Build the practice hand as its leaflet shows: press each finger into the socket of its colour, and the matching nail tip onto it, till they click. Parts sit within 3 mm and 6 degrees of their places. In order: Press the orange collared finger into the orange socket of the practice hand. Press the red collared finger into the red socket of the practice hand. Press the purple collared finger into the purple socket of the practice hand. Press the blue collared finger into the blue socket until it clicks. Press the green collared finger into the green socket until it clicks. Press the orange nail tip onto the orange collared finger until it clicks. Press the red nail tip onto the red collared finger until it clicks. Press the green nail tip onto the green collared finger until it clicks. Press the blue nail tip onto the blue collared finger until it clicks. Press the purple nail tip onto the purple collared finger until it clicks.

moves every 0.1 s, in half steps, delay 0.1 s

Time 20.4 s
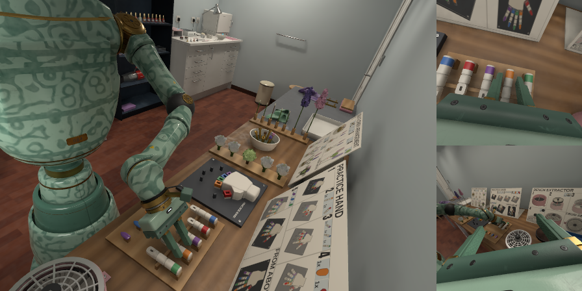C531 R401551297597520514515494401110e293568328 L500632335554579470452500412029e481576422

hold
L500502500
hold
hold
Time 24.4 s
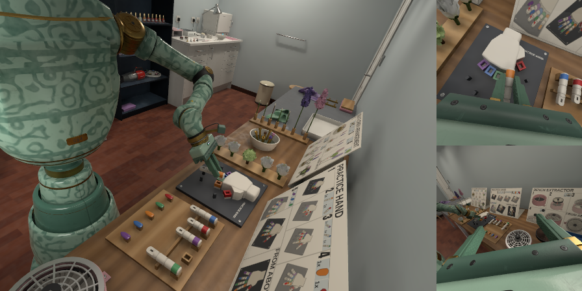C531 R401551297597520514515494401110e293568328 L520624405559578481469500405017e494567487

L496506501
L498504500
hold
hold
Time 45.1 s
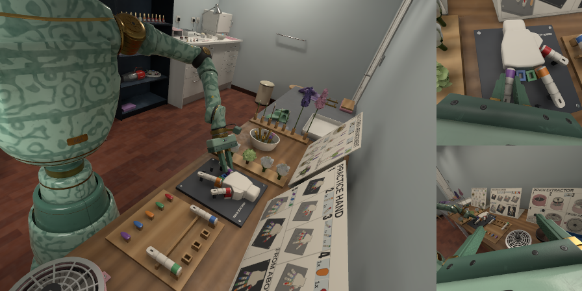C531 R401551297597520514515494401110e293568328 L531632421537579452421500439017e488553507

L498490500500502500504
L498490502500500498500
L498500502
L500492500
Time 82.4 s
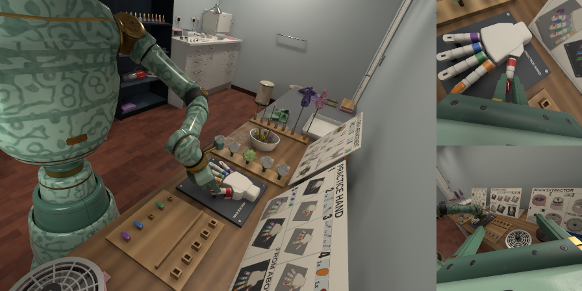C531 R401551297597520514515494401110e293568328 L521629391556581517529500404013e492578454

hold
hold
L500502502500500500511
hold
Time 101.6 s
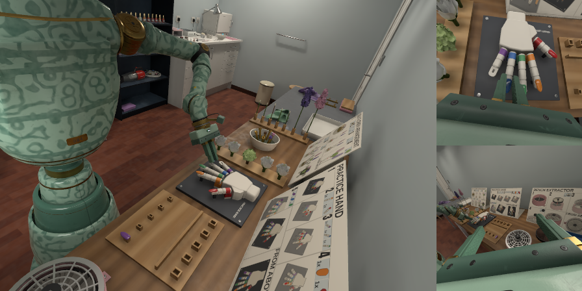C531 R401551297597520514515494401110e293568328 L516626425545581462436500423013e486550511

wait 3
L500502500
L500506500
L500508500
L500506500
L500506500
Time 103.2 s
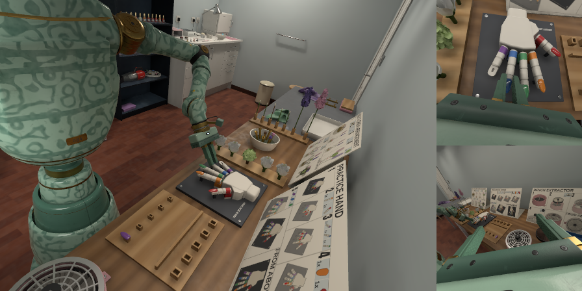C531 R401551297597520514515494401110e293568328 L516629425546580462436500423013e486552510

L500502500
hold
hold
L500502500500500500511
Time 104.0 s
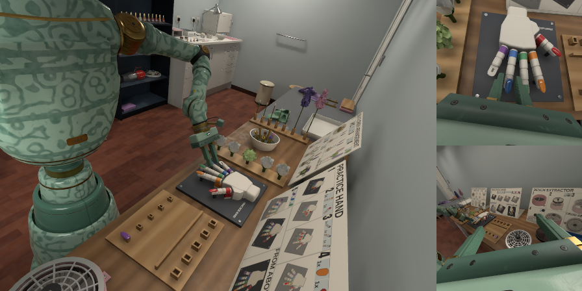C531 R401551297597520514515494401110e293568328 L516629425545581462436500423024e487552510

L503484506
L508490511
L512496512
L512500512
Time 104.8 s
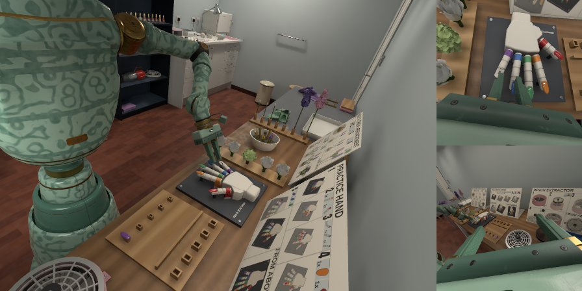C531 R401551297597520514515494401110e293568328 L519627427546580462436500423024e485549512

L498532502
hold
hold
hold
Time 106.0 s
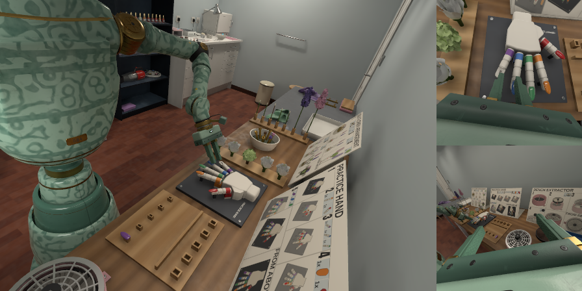C531 R401551297597520514515494401110e293568328 L519627428546580462436500423023e485550512

L460464438502496500500
L446476417502494500500e536540435
L443492408500494500500e539550417
L442500404500494500500
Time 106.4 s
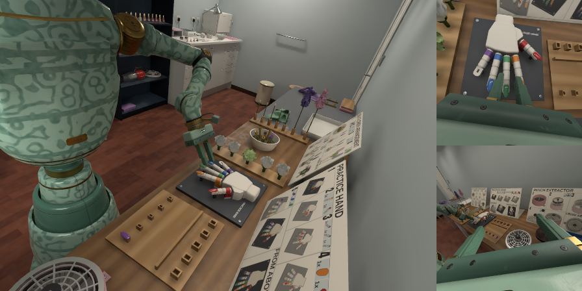C531 R401551297597520514515494401110e293568328 L510622414547581464438500421024e490554505

L438500403500494500500
L438498405500492500500
L438500405500492500500
L440500406500494500500
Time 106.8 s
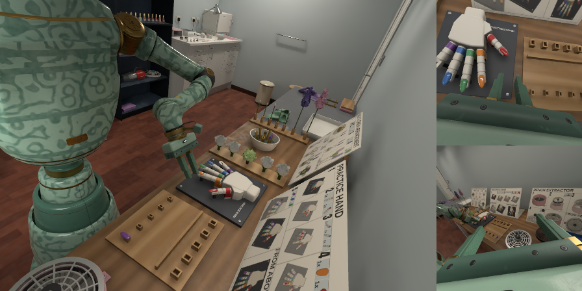C531 R401551297597520514515494401110e293568328 L495622391548581467443500418024e496570476

L440500406500494500500
L438500407500494500500
L438500405500494500500
L438498407498494500500
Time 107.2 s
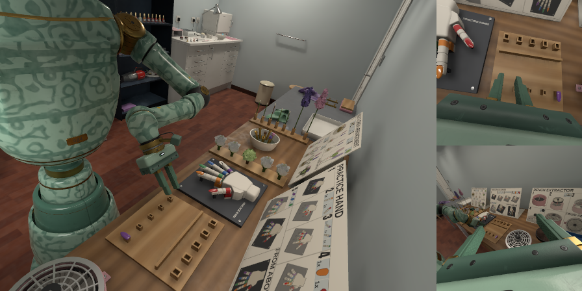C531 R401551297597520514515494401110e293568328 L484622373550581469446501416024e493578457

L438498407498494500500e456516390
L438500407500494500500
L441502410500494500500
L452516427498496500500
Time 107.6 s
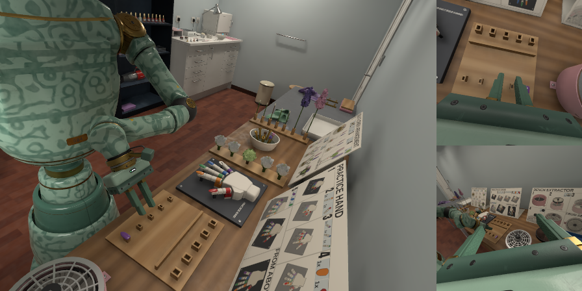C531 R401551297597520514515494401110e293568328 L469622351551581472451501413024e479582428

L465530449498498500500
L484530474
L495522493
L500514502
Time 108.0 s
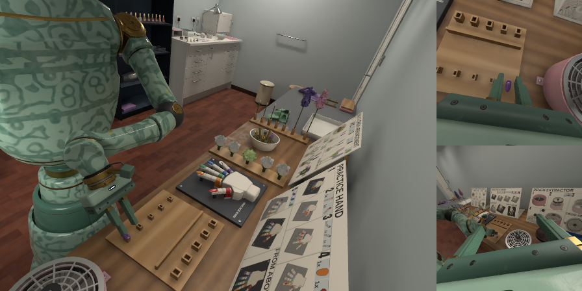C531 R401551297597520514515494401110e293568328 L465627344552581472452500412024e474583421

hold
L500502502
hold
hold
hold
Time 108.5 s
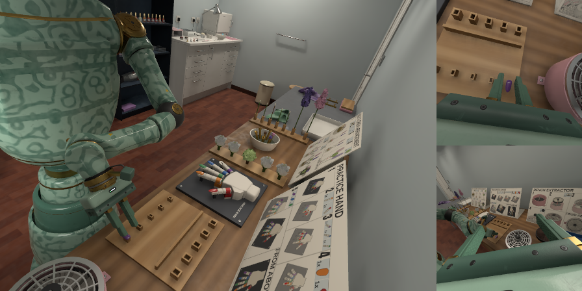C531 R401551297597520514515494401110e293568328 L465629344552581472452500412024e474583421

L500500500
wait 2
L497514496
L497528492
L497528494
L498520498
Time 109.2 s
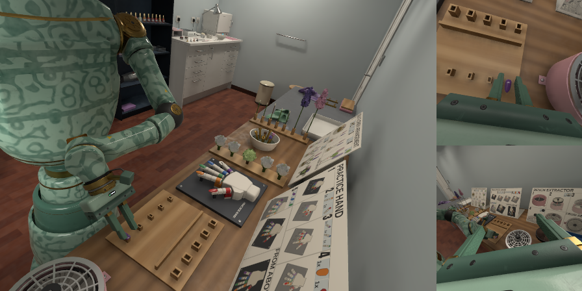C531 R401551297597520514515494401110e293568328 L465632343552581472452500412024e473584421

L500510502
L500504502
hold
hold
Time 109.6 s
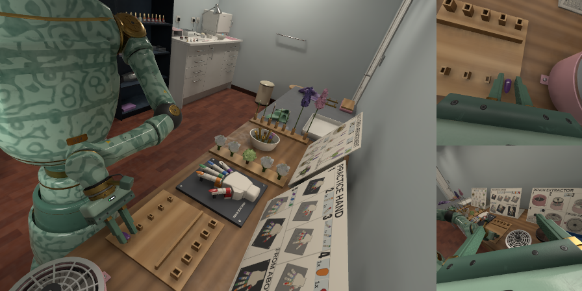C531 R401551297597520514515494401110e293568328 L464635343552581472452500412024e472584421

hold
hold
hold
L500500500500500500476
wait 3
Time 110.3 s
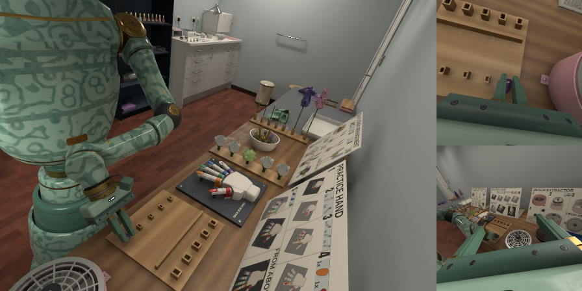C531 R401551297597520514515494401110e293568328 L464635342552581472452500412013e472584421

L500492502
L500478502
L503460504
L508442509
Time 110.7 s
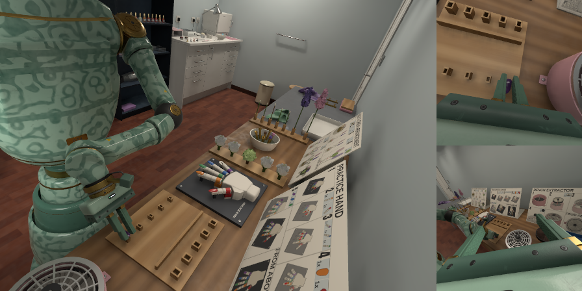C531 R401551297597520514515494401110e293568328 L465631343551581472452500412013e473584421

L521442531500502500500
L542462560500508500500
L560484582500512500500
L567494591502512500500
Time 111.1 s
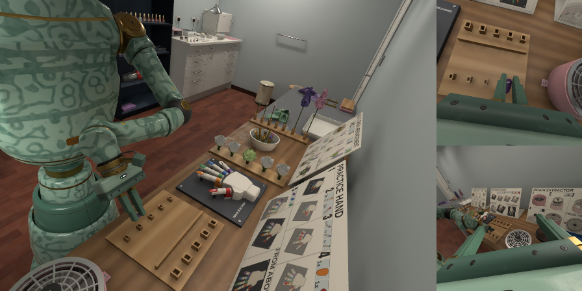C531 R401551296597520514515494401110e293568328 L471622352550581469448499414013e479582428

L567498593502512500500
L567500593502514500500
L565500593502514500500
L566498595500514500500
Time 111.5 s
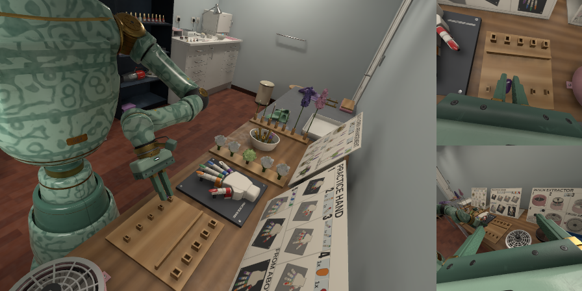C531 R401551297597520514515494401110e293568328 L485622371547581465440500420013e492578451

L565498593500514500500
L567498593500514498500
L565498593500512500500
L565500593500512500500
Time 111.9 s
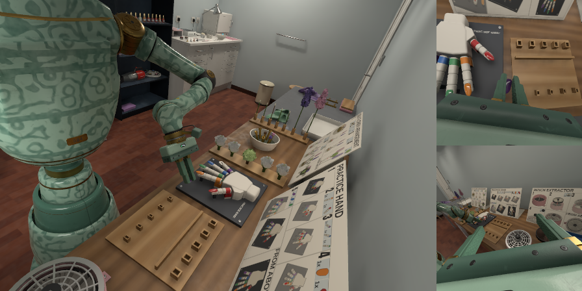C531 R401551297597520514515494401110e293568328 L499621391543581460432500426013e496568478

L565498593500514500500
L563498593502514500500
L563498593502514500500
L563500593500514500500
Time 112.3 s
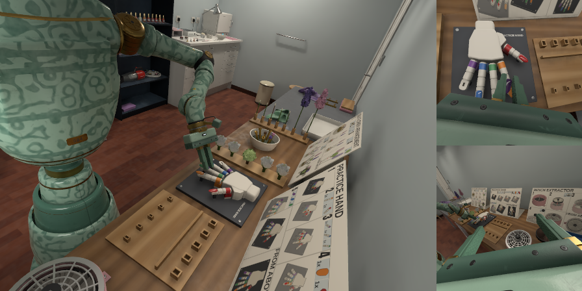C531 R401551297597520514515494401110e293568328 L513621410539581456425500433013e492555501

L560502586500512500500
L550508573500510500500
L534512549500508500500
L516516522
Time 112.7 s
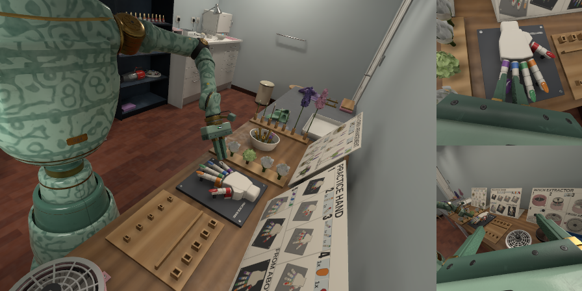C531 R401551297597520514515494401110e293568328 L525623428535581453420500440013e484545514

L503514506
L498510500
L498504500
hold
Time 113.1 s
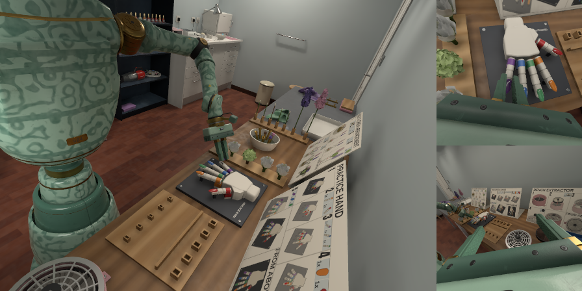C531 R401551297597520514515494401110e293568328 L526625428535581453420500441013e484546514

L500500500
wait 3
L500504500
L500508498500498500500
L500510498
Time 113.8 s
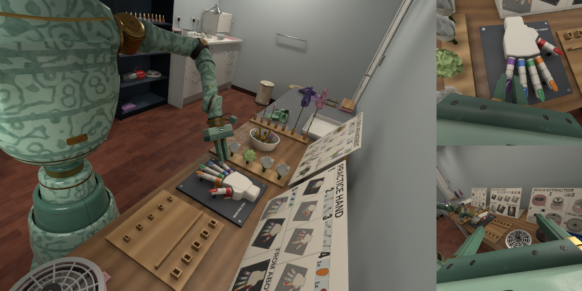C531 R401551297597520514515494401110e293568328 L526626428535581453420500440013e485546514

L500506500
L500506500
L500508500
L500510500
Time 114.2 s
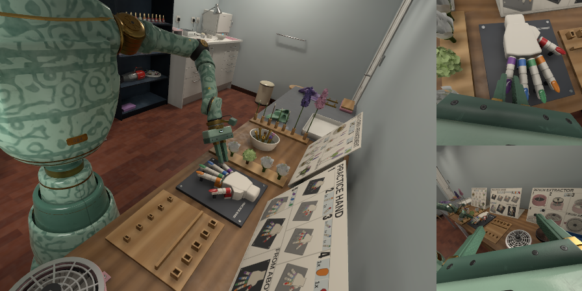C531 R401551297597520514515494401110e293568328 L526628428536581453420500440013e485547513

L500510500
L498514500
L498518500
L500516500
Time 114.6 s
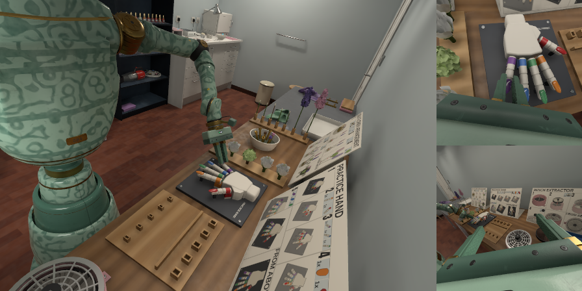C531 R400551297597520514515494401110e293568328 L526628428536580453420500440013e485547513

L500508500
L500504500
L500502500
hold
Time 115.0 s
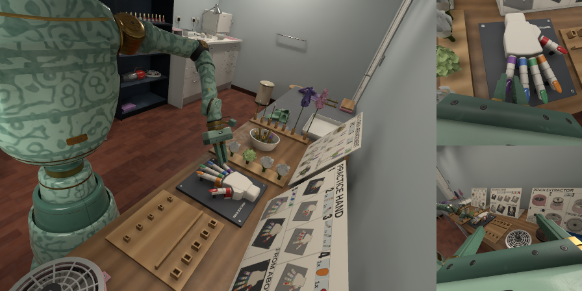C531 R401551297597520514515494401110e293568328 L526629428536581453420500440013e485547513

hold
L500502500500500500511
hold
hold
hold
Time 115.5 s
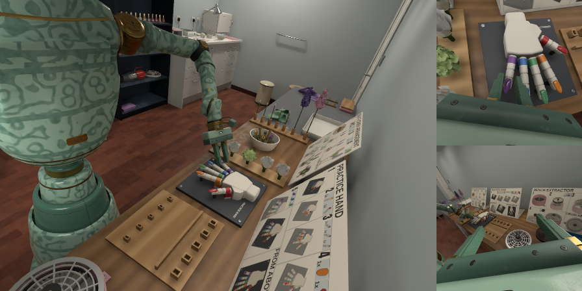C531 R401551297597520514515494401110e293568328 L526629428536581453420500440024e485548513

L498492500
L498484500
L502482502
L509488507
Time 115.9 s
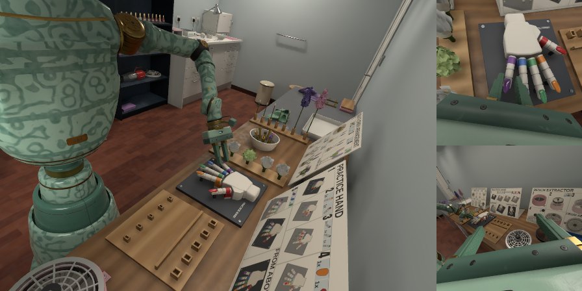C531 R401551297597520514515494401110e293568328 L526627428536581453420500440024e485547513

L514494510
L514498512
L509504509
L505510505
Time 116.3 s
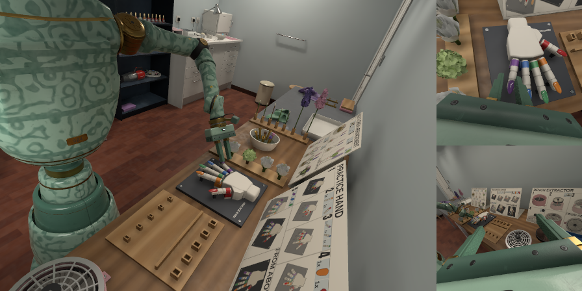C531 R401551297597520514515494401110e293568328 L528626430536581453420500440024e484546514

L500518502
L500528502
L499532504
hold
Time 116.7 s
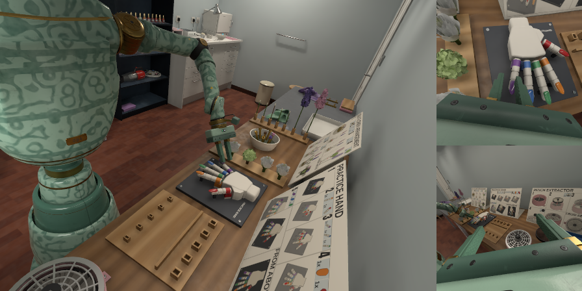C531 R400551297597520514515494401110e293568328 L528628430536580452420500440025e485547514

L503524504
hold
hold
L503502504
L503478504
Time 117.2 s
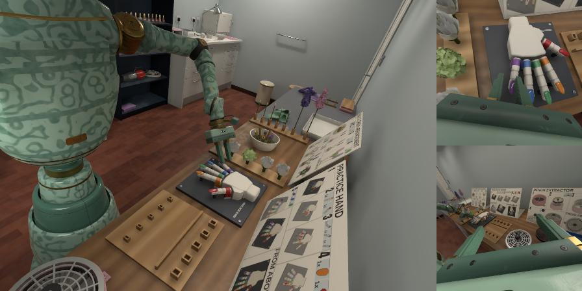C531 R400551297597519514515494401110e293568328 L528628430536580451420499440024e485547514

L497442505
L486414504
L467406509
L452410514
